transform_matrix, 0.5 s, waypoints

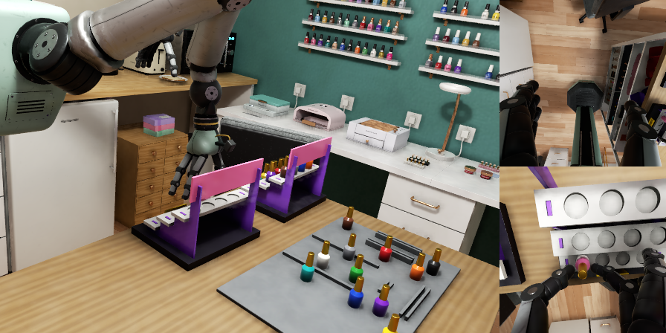R 363 -375 955, -2 -17 -98, -100 4 1, 24, tips 0 -21 145, 23 91 138, 0 20 147, -23 91 138. L 585 79 1158, 0 0 -100, 0 -100 0, 126, tips 0 76 145, 23 -74 147, 0 -74 147, -23 -74 147. Base. Camera -410 -1034 1397, 77 54 -34, 61 -78 14
right matrix: -0.040 -0.999 -0.021 0.363 -0.984 0.043 -0.173 -0.375 0.173 0.013 -0.985 0.955; gripper: 0.024; thumb: 0.000 -0.021 0.145; index: 0.023 0.091 0.138; middle: 0.000 0.020 0.147; ring: -0.023 0.091 0.138
left matrix: 1.000 0.000 -0.002 0.585 0.000 -1.000 0.002 0.079 -0.002 -0.002 -1.000 1.158; gripper: 0.126; thumb: 0.000 0.076 0.145; index: 0.023 -0.074 0.147; middle: 0.000 -0.074 0.147; ring: -0.023 -0.074 0.147
base: 0.000 0.000 0.000

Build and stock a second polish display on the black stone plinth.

right matrix: -0.041 -0.999 -0.015 0.363 -0.984 0.043 -0.174 -0.375 0.175 0.008 -0.985 0.980; index: 0.023 0.102 0.130; ring: -0.023 0.103 0.129
left matrix: 1.000 0.000 -0.001 0.585 0.000 -1.000 0.001 0.079 -0.001 -0.001 -1.000 1.158
